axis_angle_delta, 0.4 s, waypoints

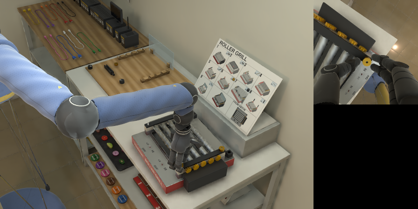R 565 -801 1020, 0 0 -100, -94 -35 0, 28, tips 0 -26 176, 15 25 178, -15 25 178. Base. Camera -150 -1535 2160, 48 61 -63, 78 -62 0

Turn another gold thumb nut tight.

position: -0.2 0.2 0.0; rotation: 0.00 0.00 1.00 44.2; gripper: 2.9; thumb: 0.0 0.0 0.0; index: 0.0 0.0 0.0; middle: 0.0 0.0 0.0
base: 0.0 0.0 0.0
